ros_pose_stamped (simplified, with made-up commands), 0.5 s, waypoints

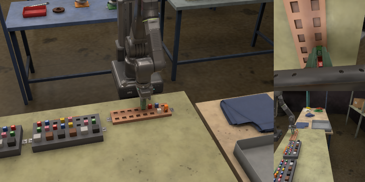R 387 -50 39, 0 1 -100, -100 1 0, 12. Base. Camera 1478 -339 971, -78 18 -60, 23 97 0
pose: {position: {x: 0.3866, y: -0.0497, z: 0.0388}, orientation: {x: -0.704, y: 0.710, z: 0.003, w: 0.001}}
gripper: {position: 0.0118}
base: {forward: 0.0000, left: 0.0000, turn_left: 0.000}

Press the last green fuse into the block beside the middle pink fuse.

pose: {position: {x: 0.3879, y: -0.0733, z: 0.0822}, orientation: {x: -0.779, y: 0.627, z: 0.004, w: 0.000}}
gripper: {position: 0.0000}
